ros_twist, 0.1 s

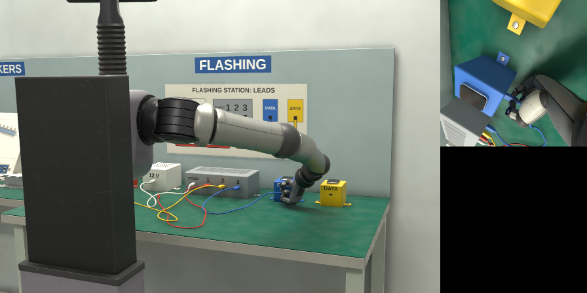R 612 -252 38, 43 89 -11, -4 -11 -99, 0, tips 11 31 89, 16 46 92, 5 37 54, -8 32 49. Base. Camera -1025 -708 452, 92 37 -15, 37 -93 -2

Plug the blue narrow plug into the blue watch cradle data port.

twist: {linear: {x: -0.001, y: 0.005, z: 0.000}, angular: {x: -0.03, y: 0.00, z: 0.04}}
gripper: {position: 0.000}
thumb: {thumb_x: 0.000, thumb_y: 0.000, thumb_z: 0.000}
index: {index_x: 0.000, index_y: 0.000, index_z: 0.000}
middle: {middle_x: 0.000, middle_y: 0.000, middle_z: 0.000}
ring: {ring_x: 0.000, ring_y: 0.000, ring_z: 0.000}
cmd_vel: {linear: {x: 0.000, y: 0.000}, angular: {z: 0.00}}
